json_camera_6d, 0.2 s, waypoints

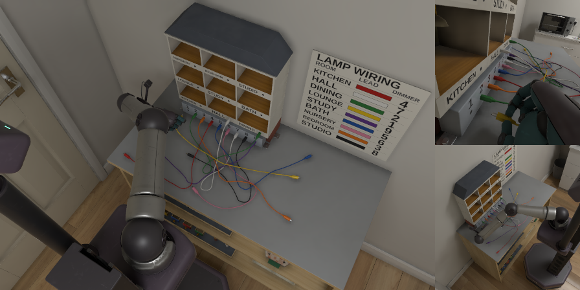R -154 -102 1596, 47 17 87, 80 33 -50, 0, tips 17 36 106, 19 56 108, 7 45 62, -10 43 56, -22 41 51. Base. Camera 1327, -5 -52 -85
{"arm": {"position": [-0.154, -0.102, 1.596], "rotation": [0.370, -0.929, -0.017, 0.804, 0.329, -0.495], "gripper": 0.000, "thumb": [0.017, 0.036, 0.106], "index": [0.019, 0.056, 0.108], "middle": [0.007, 0.045, 0.062], "ring": [-0.010, 0.043, 0.056], "little": [-0.022, 0.041, 0.051]}, "base": [0.000, 0.000, 0.000]}

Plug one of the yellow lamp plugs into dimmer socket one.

{"arm": {"position": [-0.144, -0.110, 1.615], "rotation": [0.333, -0.943, -0.013, 0.826, 0.298, -0.478], "gripper": 0.000, "thumb": [0.020, 0.054, 0.095], "index": [0.023, 0.037, 0.095], "middle": [0.007, 0.045, 0.062], "ring": [-0.010, 0.042, 0.056], "little": [-0.021, 0.040, 0.052]}, "base": [0.000, 0.000, 0.000]}
